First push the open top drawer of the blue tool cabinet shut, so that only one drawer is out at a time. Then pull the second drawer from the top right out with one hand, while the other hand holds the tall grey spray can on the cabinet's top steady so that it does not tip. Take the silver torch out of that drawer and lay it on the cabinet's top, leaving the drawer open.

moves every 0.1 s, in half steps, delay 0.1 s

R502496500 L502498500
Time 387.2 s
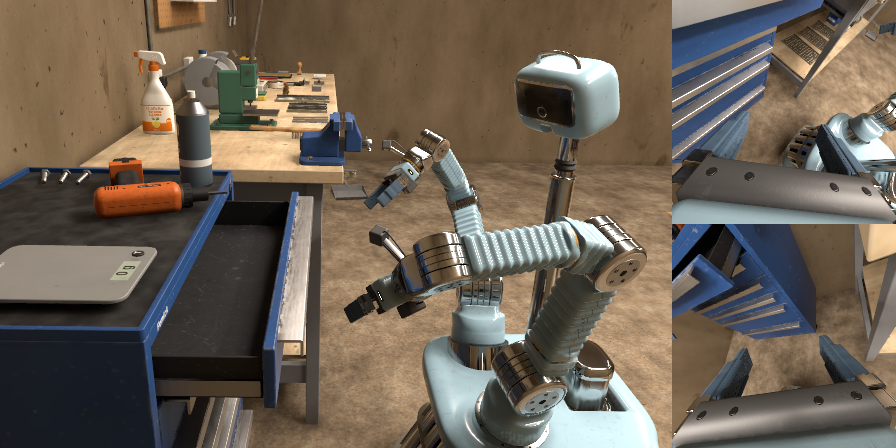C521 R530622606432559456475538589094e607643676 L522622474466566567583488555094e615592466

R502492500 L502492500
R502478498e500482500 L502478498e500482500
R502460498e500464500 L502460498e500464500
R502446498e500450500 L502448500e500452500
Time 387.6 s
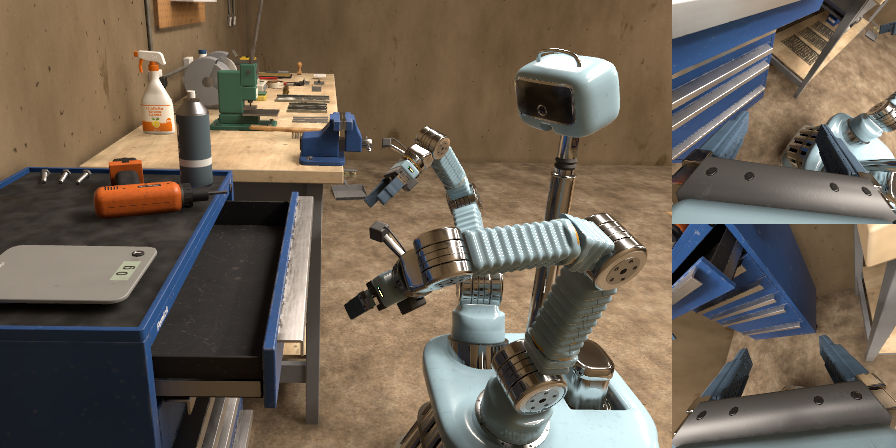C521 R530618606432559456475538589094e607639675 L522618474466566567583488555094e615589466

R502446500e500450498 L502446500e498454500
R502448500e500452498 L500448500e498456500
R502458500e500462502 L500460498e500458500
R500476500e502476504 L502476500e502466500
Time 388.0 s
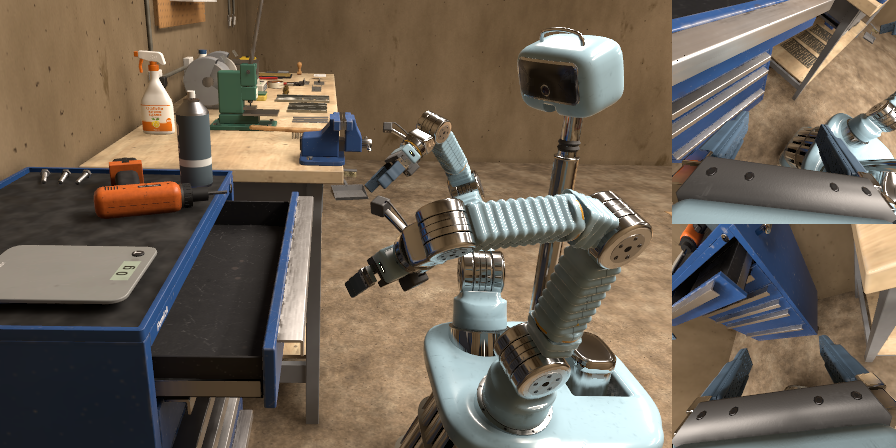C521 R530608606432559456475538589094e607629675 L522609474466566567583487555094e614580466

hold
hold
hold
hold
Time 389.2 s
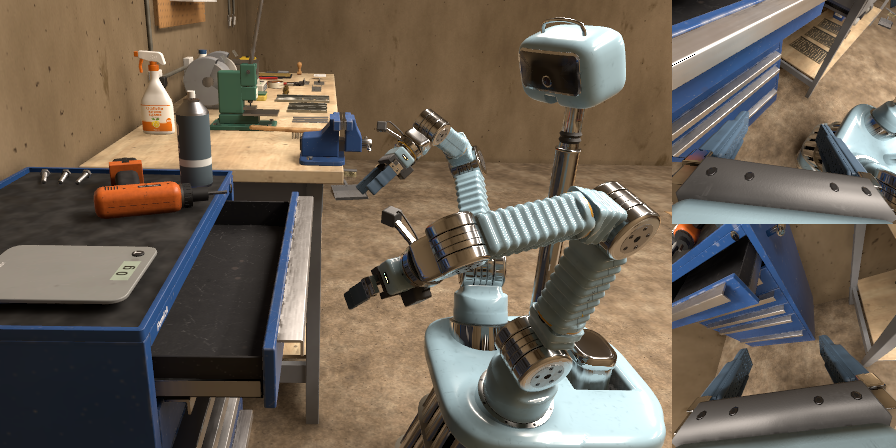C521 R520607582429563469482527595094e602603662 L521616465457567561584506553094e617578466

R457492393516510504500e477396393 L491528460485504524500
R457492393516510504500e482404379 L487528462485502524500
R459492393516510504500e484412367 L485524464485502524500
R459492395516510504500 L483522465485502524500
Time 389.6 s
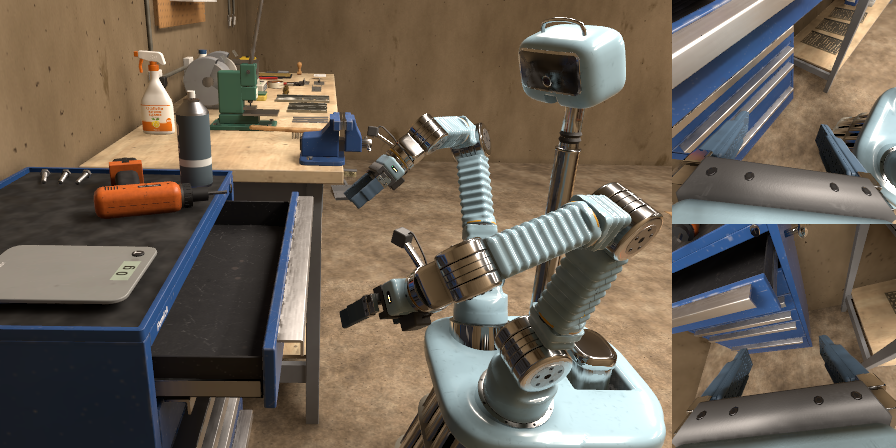C521 R512606560425564482489515598094e598583637 L518622457447565555583526550094e617578466

R459492395516510502500 L481520467485502524500
R457492397514510502500 L481518471483502523500
R451492402514508504500 L479514473483502523500
R443492416512502504500 L477512475485500522500
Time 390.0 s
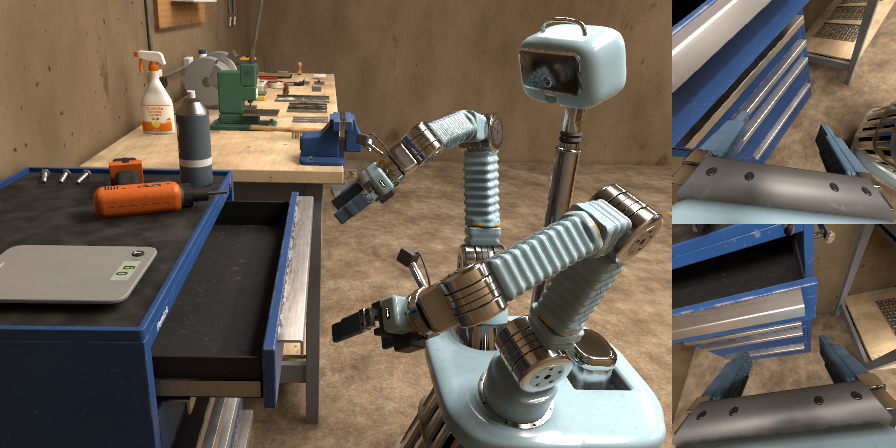C521 R503605539423564494495503600094e596573606 L514626450437561549578545544094e617578465

R432494446506492504500 L473512477485500522500
R423494474502482504500 L471510479485502524500
R416494491500476506500 L469506483485502524500
R412494491500474506500 L467506481485500524500
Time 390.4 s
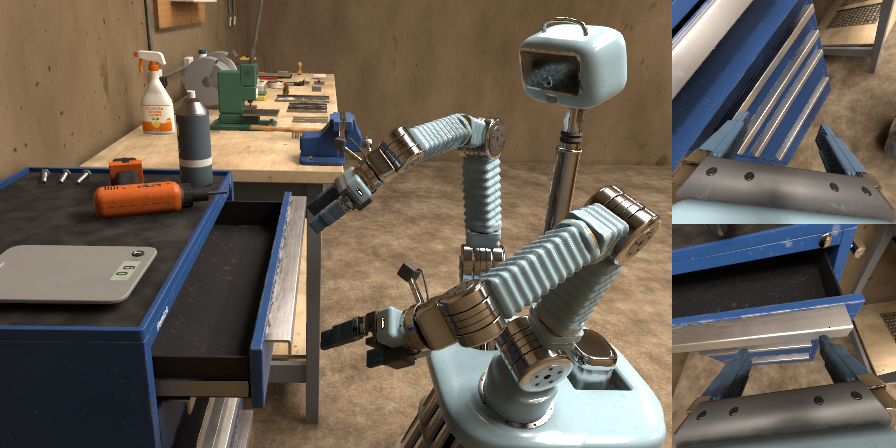C521 R487605531423562489486500599094e589573594 L508629445428555543570561538094e614578463

R418494493498474504500 L467504483485500524500
R422494498498476504500 L468502487487500522500
R424496498500476504500 L472498491489500518500
R428496496500478504500 L478496493492500514500
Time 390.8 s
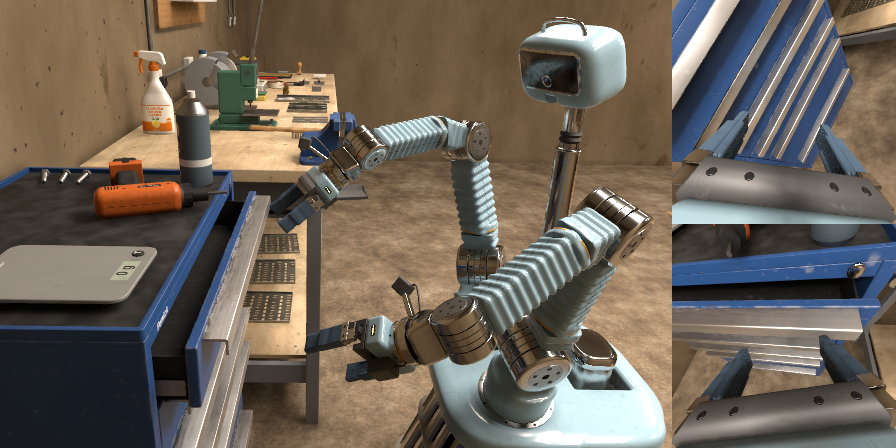C521 R471605530424561475469500595094e579575591 L501630442421547539560574531094e611579462

R446496496500484502500 L484496496494500510500
R466496499500490502500 L490496498496500508500
R488494504 L496496500
R498496504
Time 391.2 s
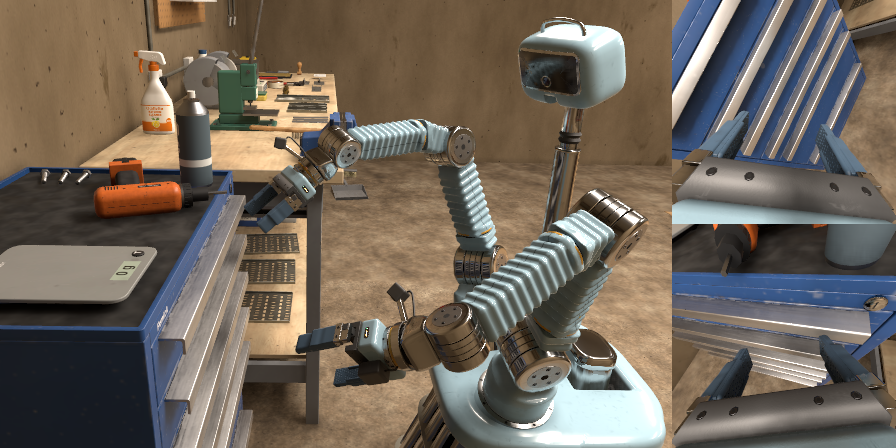C521 R463605529426560469461500592094e573578590 L498630441418544537555578529094e610579461

hold
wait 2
L502494502
L502492502
L502492504
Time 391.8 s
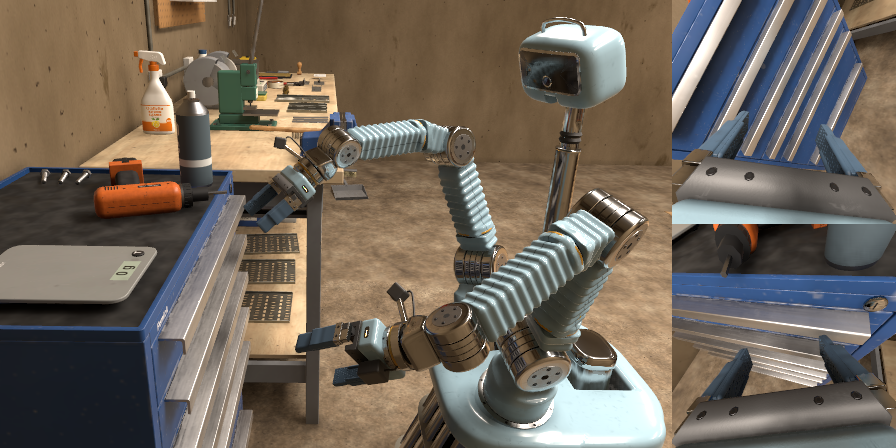C521 R463605528426560469462500592094e573578590 L498630441418544537555578529094e610579461

hold
L502496502
hold
R500496504 L502496500498500500484
R502488508500500502500 L496496500496500504500
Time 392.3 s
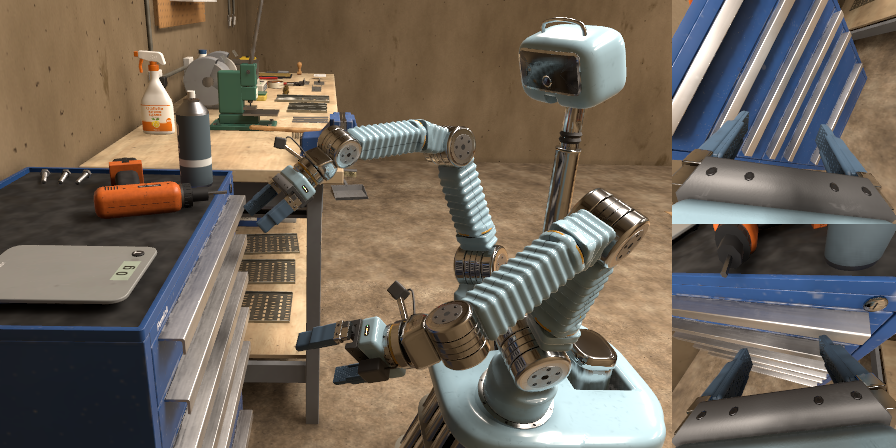C521 R463605528426560469462500592094e573578590 L498630441418544537556578528088e610579461

R506476512498502506500 L488496500496500508481
R507454522498506512500e526492507 L472496497492502514500
R507436530495510518500e532490509 L458492495485502522490
R493418540493512524500e526492509 L444488496483500527500
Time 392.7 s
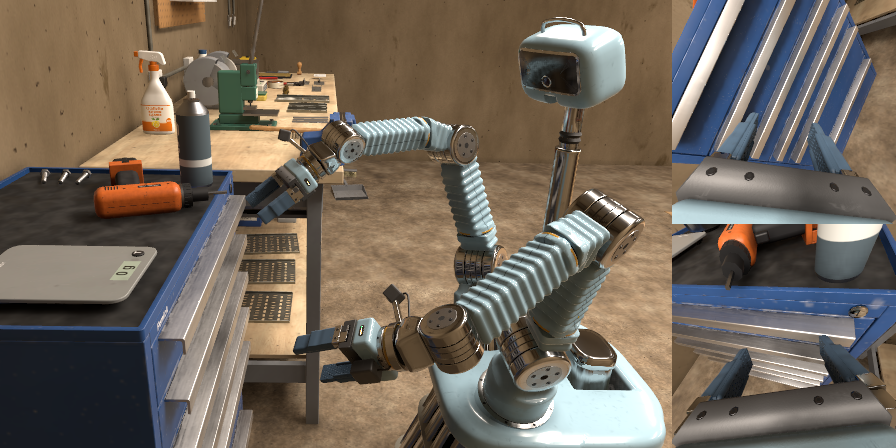C521 R463597532421554471465499594094e577576592 L493629440415539535548585523059e606579460

R474410549493516528500 L436484498481500531500
R462406551493518530500 L428482500481500533500
R457408547491516530500 L426480502479498533500
R457414541491514528500 L430478506481498531500
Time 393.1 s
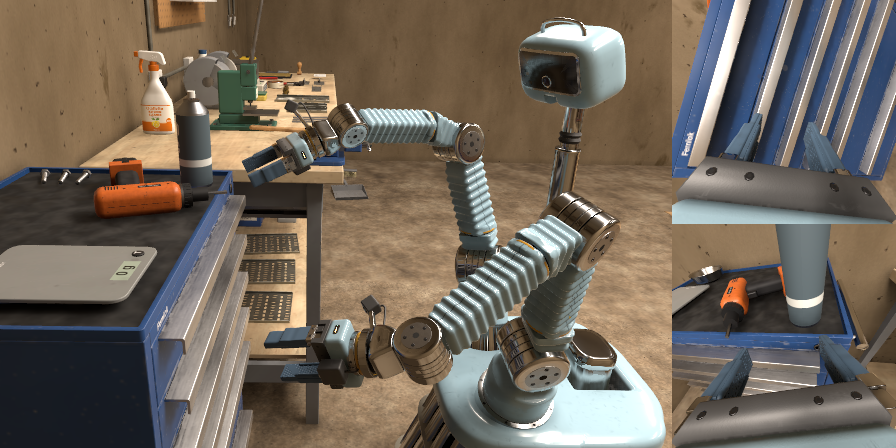C521 R456579541409535478476499597094e578576592 L478627440408524531528595510059e595580459

R461426535493512524500 L438478506483500527500
R473444521495508520500 L454482503487500522500
R482462515498504514500 L470486503492500514500
R494480508498502508500 L488490504496500508500
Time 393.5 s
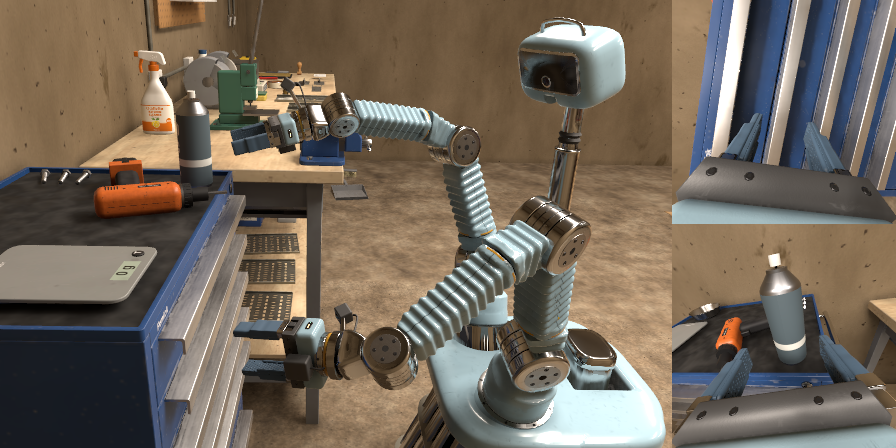C521 R449567546404522482482499598094e576577589 L468624440405513529514599501059e587582459

hold
R502496500
hold
hold
R496498502 L498496504
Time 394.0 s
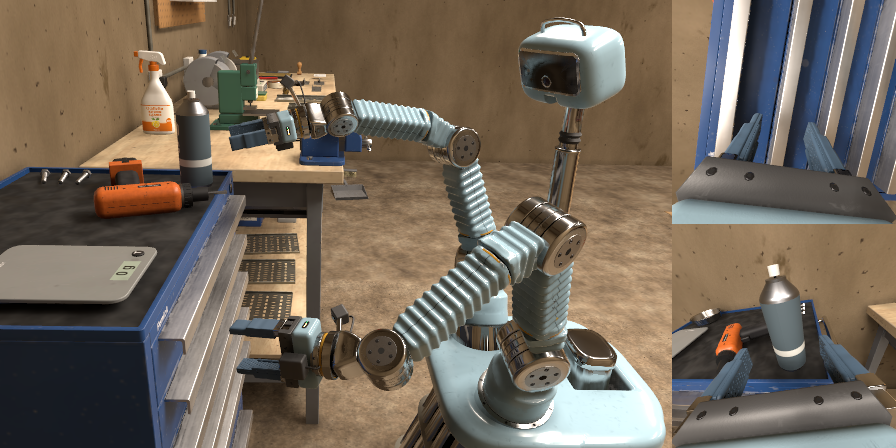C521 R449566546404520483482500598094e575577589 L467624440405512529512599500059e586582459

R486502500 L490496506500500500497
R466506497 L478498509
R450508492 L468500513
R436510492 L459502517
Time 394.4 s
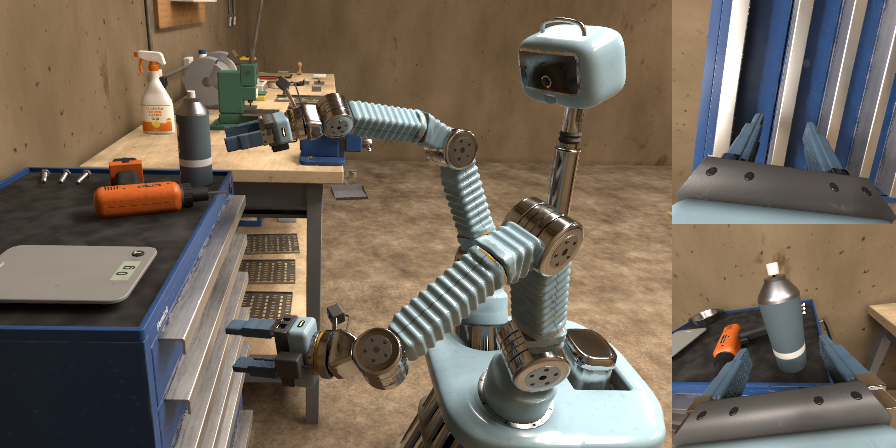C521 R444568546404521483482500598094e569579586 L464624442405512529512599500056e582583459

R430512490 L455502517500498500496
R432512492 L457502517
R440510492 L462500515
R456504495 L472498511
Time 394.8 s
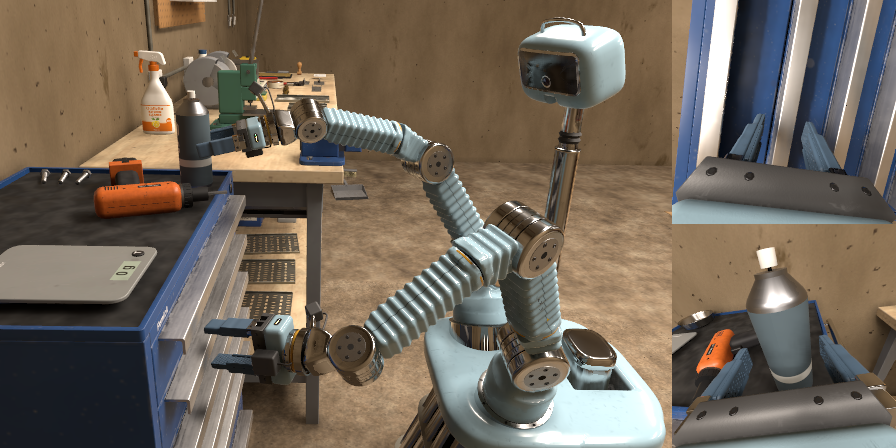C521 R430571543404521483482500598094e554589581 L455625444405512529513599500052e575584460

R472502497 L482498509
R490498500 L494496506
hold
hold
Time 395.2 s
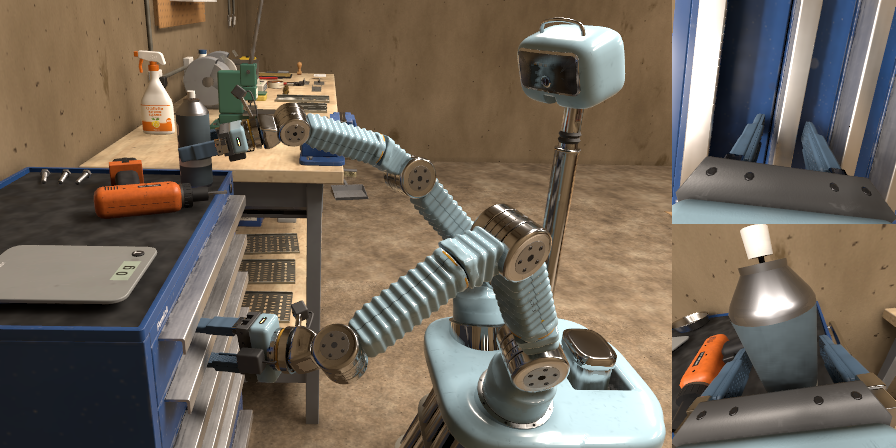C521 R424572542404521483482500598094e549593579 L451625446405512529512599500052e573585460

R502496502500500500466 L502496500500500500460
L502496502500500500460
R502498502 L502496502500500500460
L502492502500500502471
